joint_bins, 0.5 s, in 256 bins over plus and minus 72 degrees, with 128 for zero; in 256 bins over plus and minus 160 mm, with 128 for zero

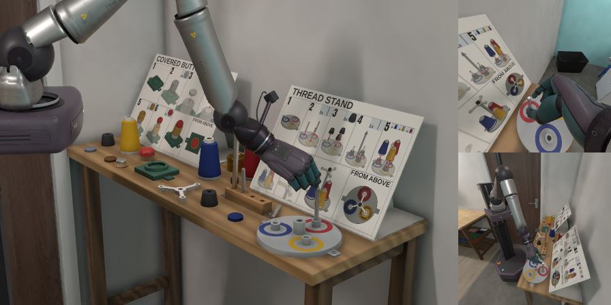R joints 1 58 1 101 15 -30 42, 657 7 126, 43 39 -81, 68 -73 0, 13, tips 15 27 124, 15 67 126, 6 43 73, -10 40 66, -22 39 59. Torso joints 813. Base. Camera 359 -1384 674, 8 94 -32, 100 -9 0

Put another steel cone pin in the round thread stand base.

132 126 140 143 98 118 126 34 128 128 128 128 128 128 128 128 128 128 128 128 128 128 128 128 128 128 128
